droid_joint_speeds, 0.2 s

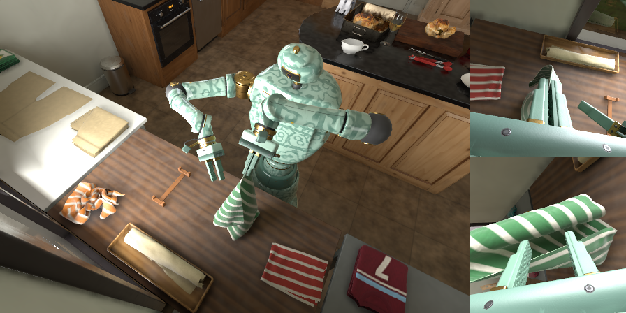R joints 96 54 -75 119 -116 58 69, 528 -100 1128, 51 64 -58, 0 -67 -74, 45. L joints 144 15 -101 95 -117 96 51, 525 18 1262, 67 0 -74, -1 -100 -1, 2. Torso joints 307. Base. Camera 907 181 1920, -51 -28 -81, -51 86 2

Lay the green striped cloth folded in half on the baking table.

[-0.05, 0.25, 0.08, 0.01, 0.38, -0.14, -0.60, 0.54, 0.01, -0.02, 0.00, -0.01, 0.00, 0.01, -0.02, 1.00, 0.000, 0.000, 0.000, 0.00]
